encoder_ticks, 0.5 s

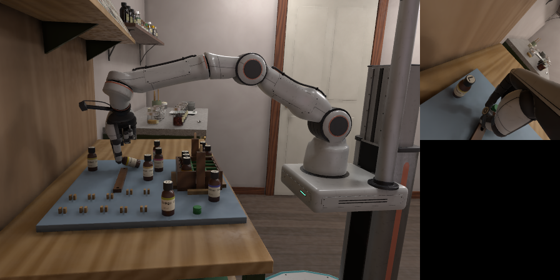R joints -2 54 51 -65 89 61, 813 -102 69, -6 -2 -100, 23 -97 0, 9, tips 21 43 177, 23 84 179, 9 62 96, -14 58 86, -31 57 78. Torso joints 484. Base. Camera 626 1004 365, -13 -97 -21, -99 13 2
2024,2657,2623,1310,3064,2745,9,21,43,177,23,84,179,9,62,96,-14,58,86,-31,57,78,484,0,0,2048

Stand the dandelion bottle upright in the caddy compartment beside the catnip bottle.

2032,2530,2791,1332,2984,2823,0,22,49,176,23,78,177,9,62,95,-15,58,85,-30,57,77,484,0,0,2048
